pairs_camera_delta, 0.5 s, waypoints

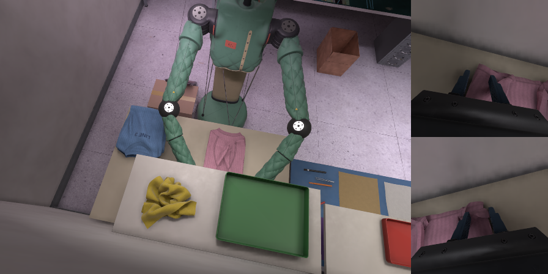R -55 504 1305, -14 90 41, -98 -18 6, 41. L 164 545 1295, -18 90 41, -98 -20 1, 44. Camera 1434, 4 -38 -93

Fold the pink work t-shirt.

R: position x=-4 y=+19 z=+11 rotation rx=-0.3 ry=+1.0 rz=-0.4 | L: position x=-3 y=+20 z=+12 rotation rx=+0.3 ry=-1.1 rz=+0.4
